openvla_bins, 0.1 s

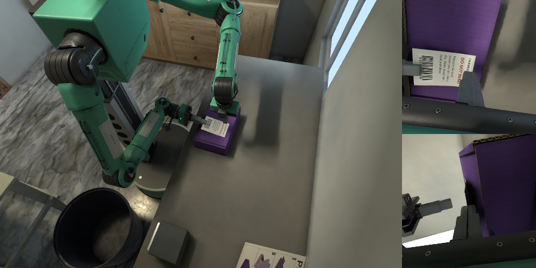R 14 -54 1084, 93 36 -8, -9 45 89, 0. L 108 -60 1033, 12 52 85, 93 24 -28, 0. Base. Camera 1812, -9 -51 -85

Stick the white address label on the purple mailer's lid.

128 128 128 128 128 128 0 128 134 136 128 128 128 0 128 128 128
